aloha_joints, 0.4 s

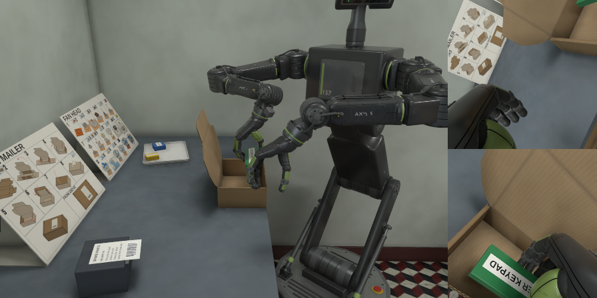R joints 80 40 -91 124 61 -105 128, 394 -154 140, -16 14 -98, 68 -70 -21, 44, tips 16 15 124, 21 74 125, 5 74 125, -13 74 122, -27 88 110. L joints 87 32 -90 83 86 -50 -25, 592 82 182, 25 14 -96, -34 94 5, 50, tips 15 -14 124, 21 -79 125, 4 -79 125, -12 -80 121, -27 -82 109. Torso joints 453. Base. Camera 1247 587 605, -65 -67 -36, -71 70 -2
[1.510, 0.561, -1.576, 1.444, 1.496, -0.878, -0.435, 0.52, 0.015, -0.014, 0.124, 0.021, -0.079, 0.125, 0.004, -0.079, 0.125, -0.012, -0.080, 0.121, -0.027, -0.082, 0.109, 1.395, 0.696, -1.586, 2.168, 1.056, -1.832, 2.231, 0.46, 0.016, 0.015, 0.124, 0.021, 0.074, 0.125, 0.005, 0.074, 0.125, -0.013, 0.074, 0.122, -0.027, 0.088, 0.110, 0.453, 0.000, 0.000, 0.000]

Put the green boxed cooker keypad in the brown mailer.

[1.511, 0.562, -1.577, 1.447, 1.494, -0.877, -0.433, 0.52, 0.015, -0.014, 0.124, 0.021, -0.079, 0.126, 0.004, -0.079, 0.125, -0.012, -0.080, 0.121, -0.027, -0.082, 0.109, 1.503, 0.534, -1.796, 2.091, 0.958, -1.857, 2.386, 0.31, 0.015, 0.036, 0.120, 0.021, 0.063, 0.123, 0.004, 0.067, 0.123, -0.012, 0.070, 0.121, -0.028, 0.089, 0.110, 0.454, 0.000, 0.000, 0.000]
